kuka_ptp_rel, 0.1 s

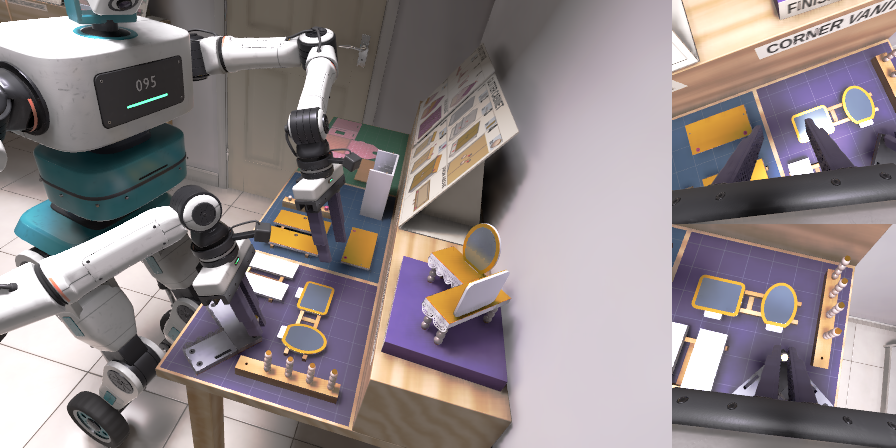R joints 54 40 -61 116 -131 90 49, 493 -143 845, 38 10 -92, 25 -97 0, 11. L joints 104 21 -107 95 -97 71 74, 546 64 914, 35 0 -94, -2 -100 -1, 67. Torso joints 327. Base. Camera 734 -554 1441, -24 77 -59, 91 40 15

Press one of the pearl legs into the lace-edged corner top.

R: PTP_REL {A1 -0.41, A2 -0.03, A3 -0.24, A4 -0.39, A5 -0.41, A6 -0.57, A7 -0.16}
R: GRIP(0.0)
L: PTP_REL {A1 -0.08, A2 -0.08, A3 -0.01, A4 -0.23, A5 0.05, A6 -0.03, A7 -0.16}
